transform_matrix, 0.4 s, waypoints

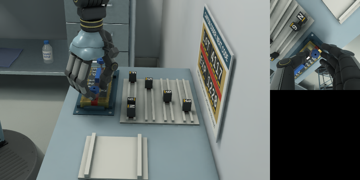R 678 132 75, 0 -1 -100, -18 -98 1, 36, tips 0 -31 176, 30 28 178, 0 28 178, -30 28 178. Base. Camera 1296 -446 572, -54 66 -52, 77 64 2
matrix: 0.983 -0.184 0.002 0.678 -0.184 -0.983 -0.007 0.132 0.004 0.007 -1.000 0.075; gripper: 0.036; thumb: 0.000 -0.031 0.176; index: 0.030 0.028 0.178; middle: 0.000 0.028 0.178; ring: -0.030 0.028 0.178
base: 0.000 0.000 0.000

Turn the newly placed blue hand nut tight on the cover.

matrix: 0.850 0.527 0.000 0.677 0.527 -0.850 -0.002 0.130 -0.001 0.001 -1.000 0.075; gripper: 0.037; thumb: 0.000 -0.030 0.176; middle: 0.000 0.029 0.178; ring: -0.030 0.029 0.178
